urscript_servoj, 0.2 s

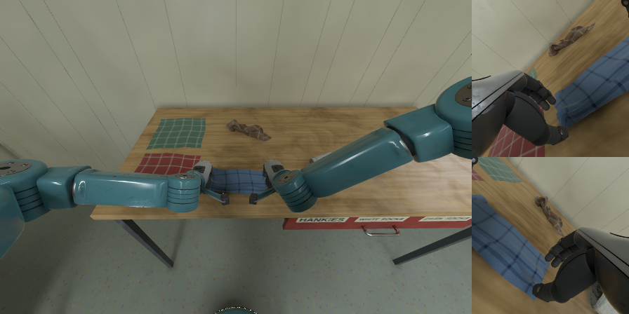R joints 111 23 -134 119 -155 69 -55, 515 -110 852, 22 0 -97, 97 0 22, 43, tips 15 18 124, 21 76 125, 4 76 125. L joints 81 33 -99 118 17 -83 96, 512 95 851, 22 0 -98, -98 -1 -22, 43, tips 15 -18 124, 21 -76 125, 4 -76 126. Torso joints 264. Base. Head 0 45. Camera 167 0 1321, 71 0 -71, 0 -100 0
servoj([1.9424, 0.3943, -2.3456, 2.0780, -2.7052, 1.2078, -0.9575]) # right
rq_move(141) # right
set_thumb([0.015, 0.018, 0.124]) # right
set_index([0.021, 0.076, 0.125]) # right
set_middle([0.004, 0.076, 0.125]) # right
servoj([1.4168, 0.5769, -1.7325, 2.0607, 0.2959, -1.4480, 1.6815]) # left
rq_move(142) # left
set_thumb([0.015, -0.018, 0.124]) # left
set_index([0.021, -0.076, 0.125]) # left
set_middle([0.004, -0.076, 0.126]) # left
set_torso([0.264])
set_base([0.000, 0.000, 0.0000])
set_head([-0.0004, 0.7844])

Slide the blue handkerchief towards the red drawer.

servoj([1.9814, 0.4746, -2.2753, 2.0776, -2.5732, 1.1418, -1.1110]) # right
rq_move(126) # right
set_thumb([0.015, 0.014, 0.124]) # right
set_index([0.021, 0.079, 0.125]) # right
set_middle([0.004, 0.078, 0.125]) # right
servoj([1.4778, 0.6112, -1.6833, 2.0645, 0.4534, -1.4277, 1.6095]) # left
rq_move(127) # left
set_thumb([0.015, -0.014, 0.124]) # left
set_index([0.021, -0.079, 0.125]) # left
set_middle([0.004, -0.079, 0.126]) # left
set_torso([0.263])
set_base([0.000, 0.000, 0.0001])
